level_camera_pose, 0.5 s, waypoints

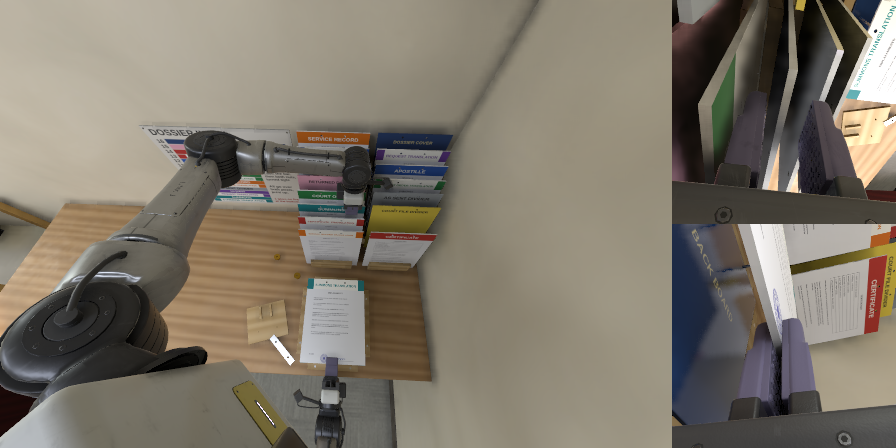R -13 868 -53, 5 0 100, 0 -100 0, 4. L 50 604 383, -1 100 -7, -4 -7 -100, 25. Base. Head 42 62. Camera 951, 0 88 47, 100 0 0
R497717237505500600500400500004 L512651346499600493496493400025 B500500500 E500500

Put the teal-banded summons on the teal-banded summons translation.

R497721237505500600500400500000 L512652346499600493496493400000
